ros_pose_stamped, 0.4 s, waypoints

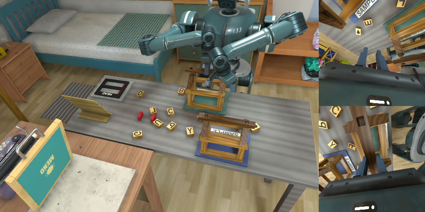R 273 -46 237, -1 0 -100, -100 -6 1, 24. L 405 93 264, -26 28 -93, -73 -68 0, 25. Base. Camera 1253 183 1001, -62 -35 -70, -38 92 -12
right_pose: {position: {x: 0.2732, y: -0.0464, z: 0.2374}, orientation: {x: 0.727, y: -0.687, z: -0.003, w: 0.002}}
right_gripper: {position: 0.0240}
left_pose: {position: {x: 0.4046, y: 0.0931, z: 0.2637}, orientation: {x: -0.900, y: 0.389, z: 0.177, w: 0.078}}
left_gripper: {position: 0.0253}
base: {forward: 0.0000, left: 0.0000, turn_left: 0.000}

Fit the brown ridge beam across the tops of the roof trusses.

right_pose: {position: {x: 0.2742, y: -0.0466, z: 0.2258}, orientation: {x: 0.727, y: -0.687, z: -0.003, w: 0.002}}
right_gripper: {position: 0.0003}
left_pose: {position: {x: 0.4046, y: 0.0927, z: 0.2636}, orientation: {x: -0.900, y: 0.390, z: 0.177, w: 0.079}}
base: {forward: -0.0001, left: 0.0000, turn_left: 0.000}
